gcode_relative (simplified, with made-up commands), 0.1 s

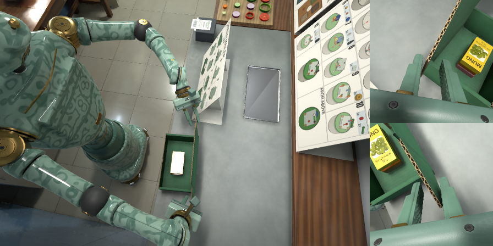R 643 -298 165, 14 48 -87, 97 -25 2, 25. L 612 26 156, 44 -70 -57, -85 -52 -2, 25. Base. Camera 657 -303 975, -10 36 -93, 99 16 -4

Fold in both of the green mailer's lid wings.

T1 G91 G1 X-0.7 Y0.7 Z-0.6 A0.0 B0.0 C0.0 S0.0
T2 G91 G1 X-0.3 Y0.3 Z-0.9 A-0.4 B0.0 C-0.1 S0.1
